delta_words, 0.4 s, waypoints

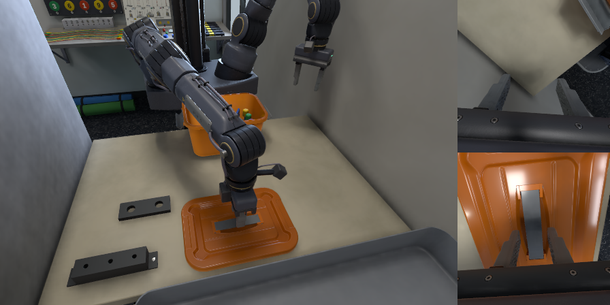R 29 511 366, 0 100 0, 22 1 -98, 38. L 273 350 793, 0 100 0, -82 0 58, 65. Base. Camera 557, 1 64 77, 100 -1 0

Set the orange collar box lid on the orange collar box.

R left 1 down 24 tipaway 0 L right 0 B500500500
